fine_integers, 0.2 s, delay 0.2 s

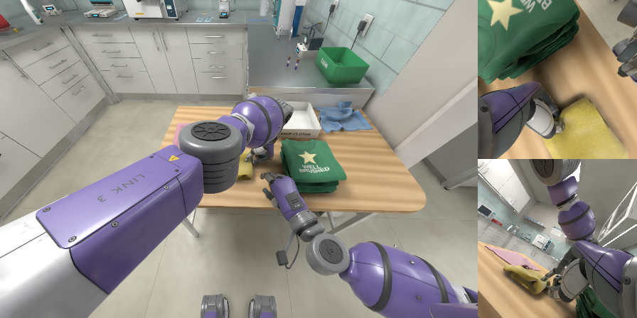R 401 -78 882, 67 32 -66, 63 21 74, 16, tips 15 25 124, 15 69 125, 6 44 74, -10 40 66. L 537 -40 821, -4 74 -67, -4 67 74, 0, tips 16 -36 123, 17 -56 124, 6 -45 62, -11 -43 55. Base. Head 0 52. Camera 161 0 1308, 62 0 -78, 0 -100 0
40080,-7804,88162,14481,20956,9936,1642,1453,2479,12411,1508,6850,12496,642,4392,7449,-976,3995,6571,53712,-4023,82124,831,-28535,-12683,0,1569,-3603,12335,1656,-5636,12434,641,-4495,6247,-1070,-4287,5543,0,0,0,-17,9019

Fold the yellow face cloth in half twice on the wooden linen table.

40075,-7823,88162,14482,20956,9939,1658,1469,2495,12415,1486,6833,12494,635,4384,7450,-978,3994,6581,53795,-4085,82382,820,-28589,-12555,0,1569,-4503,12035,1756,-4836,12134,638,-4506,6251,-1074,-4295,5546,-15,-18,0,-13,9017
